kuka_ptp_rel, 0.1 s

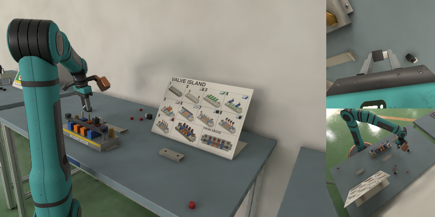R joints -33 -3 112 -7 66 54, 551 286 71, 13 -5 -99, 32 95 0, 39. Camera -385 -568 469, 88 37 -31, 40 -92 4

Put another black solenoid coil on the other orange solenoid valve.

PTP_REL {A1 -1.48, A2 -0.17, A3 0.60, A4 -4.47, A5 -0.24, A6 7.23}
GRIP(26.9)
